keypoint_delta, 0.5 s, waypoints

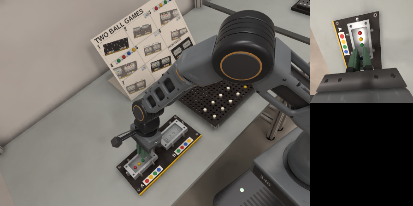R -174 712 352, -27 93 -25, -67 0 74, 10. Base. Camera 751, -15 78 60, 98 19 0

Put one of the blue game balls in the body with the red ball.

R492533493496500505502499499 B500500500
